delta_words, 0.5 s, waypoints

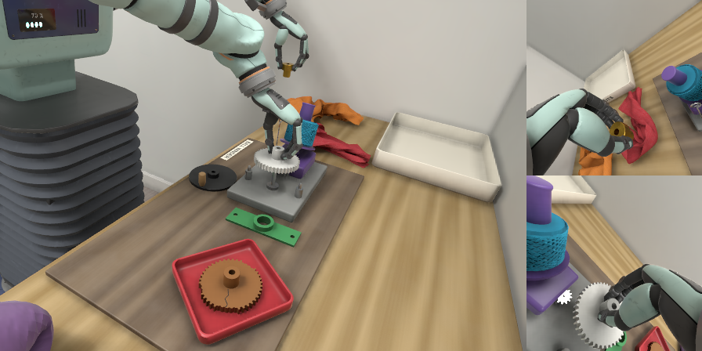R 61 270 542, 0 100 0, 90 0 -44, 14, tips 13 25 105, 18 50 105, 3 53 105. L 80 169 794, 0 100 0, -100 0 4, 21, tips 14 -21 105, 18 -53 105, 3 -55 105. Base. Camera 1141, 6 52 85, 99 -11 0

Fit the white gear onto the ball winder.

R down 30 close 14t502514496i498491496m500495498 L right 0 close 14t501485496i499508497m500505498
